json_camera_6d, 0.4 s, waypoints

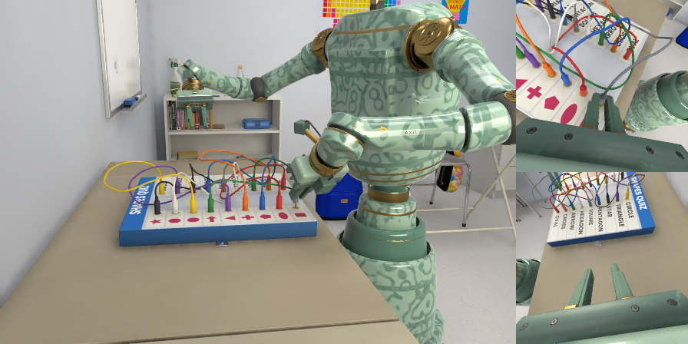R -182 -145 1328, 19 86 -47, -96 7 -25, 30. L 86 46 933, -33 52 79, 88 -12 45, 10. Base. Camera 359, 1 -97 -26
{"right": {"position": [-0.182, -0.145, 1.328], "rotation": [0.182, -0.502, -0.845, -0.965, 0.074, -0.252], "gripper": 0.030}, "left": {"position": [0.086, 0.046, 0.933], "rotation": [-0.331, -0.844, 0.422, 0.884, -0.120, 0.452], "gripper": 0.010}, "base": [0.000, 0.000, 0.000]}

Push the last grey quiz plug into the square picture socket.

{"right": {"position": [-0.183, -0.145, 1.328], "rotation": [0.182, -0.502, -0.845, -0.965, 0.074, -0.252], "gripper": 0.030}, "left": {"position": [0.087, 0.051, 0.934], "rotation": [-0.332, -0.844, 0.421, 0.884, -0.122, 0.452], "gripper": 0.000}, "base": [0.000, 0.000, 0.000]}
